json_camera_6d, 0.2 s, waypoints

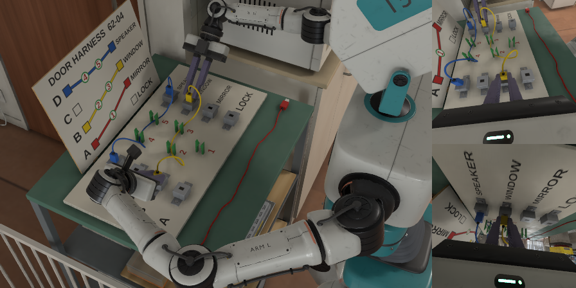R -75 -153 1579, -33 94 10, 89 34 -29, 19. L -158 86 1370, 32 -2 95, 89 34 -29, 19. Base. Camera 1144, 0 -66 -75
{"right": {"position": [-0.075, -0.153, 1.579], "rotation": [0.307, 0.007, 0.952, 0.894, 0.340, -0.291], "gripper": 0.019}, "left": {"position": [-0.158, 0.086, 1.370], "rotation": [0.317, -0.940, -0.128, 0.893, 0.341, -0.293], "gripper": 0.019}, "base": [0.000, 0.000, 0.000]}

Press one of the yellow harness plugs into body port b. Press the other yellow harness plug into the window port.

{"right": {"position": [-0.075, -0.147, 1.587], "rotation": [0.316, -0.005, 0.949, 0.894, 0.335, -0.296], "gripper": 0.000}, "left": {"position": [-0.158, 0.093, 1.377], "rotation": [0.318, -0.941, -0.112, 0.893, 0.337, -0.299], "gripper": 0.000}, "base": [0.000, 0.000, 0.000]}
